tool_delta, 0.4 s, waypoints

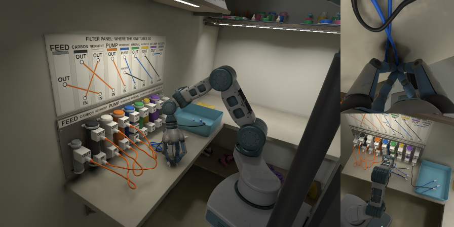R 76 597 803, 18 92 -34, 91 -29 -29, 4, tips 0 -15 154, 14 0 154, 0 9 152, -7 0 151. Base. Camera 1472, 3 40 92, 100 -8 0

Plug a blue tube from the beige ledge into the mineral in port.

R496498456512504503496t500514493i477500486m500483489r515500490 B500500500
